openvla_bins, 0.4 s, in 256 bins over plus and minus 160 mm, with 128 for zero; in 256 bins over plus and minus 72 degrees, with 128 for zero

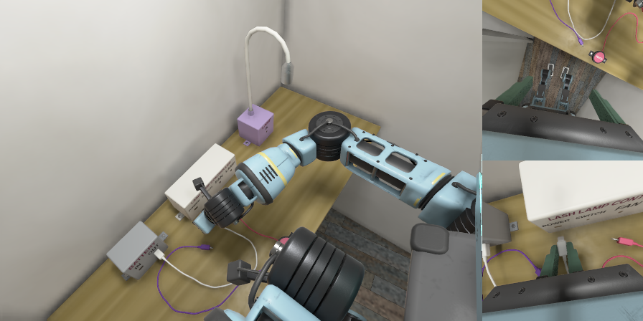R -104 166 764, -32 28 91, 62 -67 42, 17. L 89 232 416, 8 58 81, 44 -75 49, 110. Base. Camera 1582, -8 -58 -81

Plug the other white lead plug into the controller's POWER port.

125 126 129 128 128 128 0 128 128 128 128 128 128 255 128 128 128
